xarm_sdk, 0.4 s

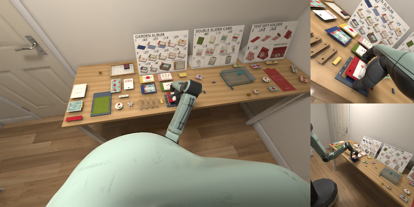R 509 -312 56, 2 -1 -100, 99 -15 2, 79, tips 19 7 149, 31 106 150, 8 105 150, -13 51 70. Base. Head -19 58. Camera 96 -23 720, 51 -18 -84, -33 -94 0
arm.set_servo_cartesian([508.9, -312.4, 56.1, 178.9, 0.2, 81.1])
arm.set_gripper_position(581)
arm.move_thumb(18.8, 7.4, 149.0)
arm.move_index(30.5, 105.5, 150.1)
arm.move_middle(8.2, 105.0, 149.9)
arm.move_ring(-13.5, 50.6, 70.1)
base.move(0.0, 0.0, 0.0)
head.move(-19.2, 57.6)

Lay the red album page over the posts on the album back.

arm.set_servo_cartesian([510.2, -311.3, 53.7, 178.9, 0.2, 81.1])
arm.set_gripper_position(471)
arm.move_thumb(19.3, 12.0, 149.2)
arm.move_index(30.1, 103.6, 150.3)
arm.move_middle(8.2, 101.5, 149.2)
arm.move_ring(-13.5, 50.7, 70.0)
